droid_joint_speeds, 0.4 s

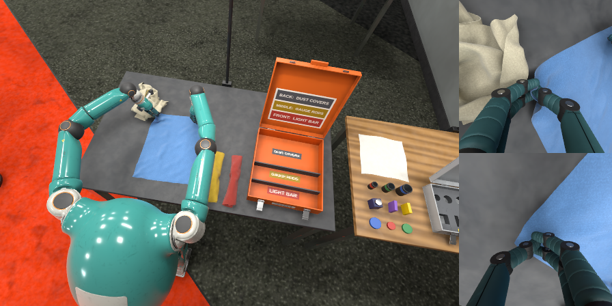R joints 123 31 -75 30 93 -91 -112, 708 -117 22, 2 4 -100, -74 67 1, 0, tips 0 0 143, 12 2 146, -12 0 145. L joints 116 53 -71 66 -80 76 -74, 685 113 43, 16 -31 -94, -41 -89 22, 0, tips 0 1 145, 12 -2 145, -12 -6 147. Torso joints 319. Base. Camera -39 -367 1124, 46 3 -89, 17 -99 5

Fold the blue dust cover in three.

[0.03, -0.11, 0.00, -0.23, 0.01, -0.03, -0.12, 1.00, 0.000, -0.015, -0.003, 0.000, 0.018, 0.001, 0.000, 0.017, 0.003, 0.00, 0.00, 0.00, 0.00, 0.00, 0.00, 0.00, 1.00, 0.000, 0.000, 0.000, 0.000, 0.000, 0.000, 0.000, 0.000, 0.000, 0.000, 0.000, 0.000, 0.000]
